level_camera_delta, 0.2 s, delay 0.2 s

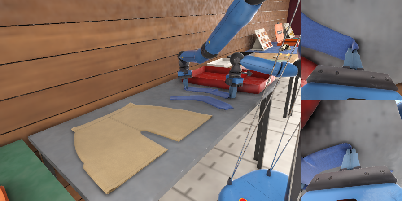R 460 443 1133, -2 100 7, 31 7 -95, 3. L 220 443 1367, 7 100 -1, -97 7 24, 4. Base. Camera 458, -3 36 93, 100 8 0

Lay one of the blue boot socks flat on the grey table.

R500482499501499504497 L499482497502499501496
